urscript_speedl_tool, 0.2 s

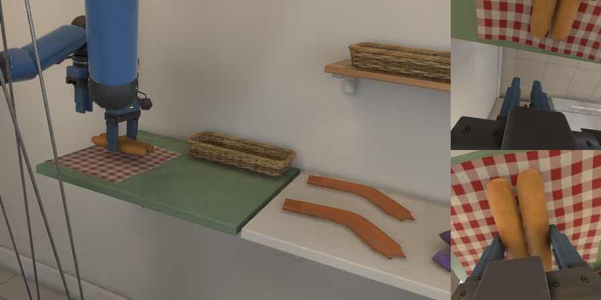R -248 414 1257, 0 100 1, 45 -1 89, 72. L -380 347 1353, 0 100 0, -45 0 -89, 20. Base. Camera 1234, 3 31 95, 100 -10 0

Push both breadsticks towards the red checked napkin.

speedl(in_tool([0.011, -0.010, 0.035, 0.00, 0.00, 0.02]), a=5) # right
rq_move(65) # right
speedl(in_tool([0.000, 0.000, 0.000, 0.00, 0.00, 0.00]), a=5) # left
rq_move(201) # left
set_base([0.000, 0.000, 0.00])
